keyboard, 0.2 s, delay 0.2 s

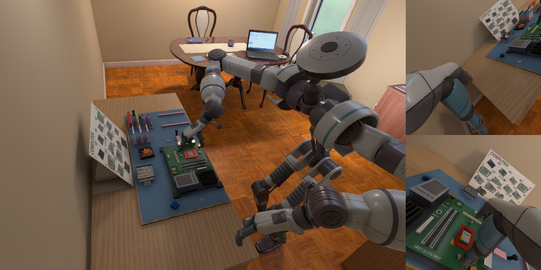R 6 855 944, 0 100 0, -94 0 -33, 79, tips 22 -9 153, 22 126 154, 9 54 93. L 254 712 365, 1 100 -1, 100 -1 -1, 119, tips 22 14 152, 30 -130 154, 6 -130 154. Base. Camera 949, 5 63 78, 100 -9 0

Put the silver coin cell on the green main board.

R> d6 r6 s30 k1 e1 x23 thumb 0 7 0 index 0 -7 0
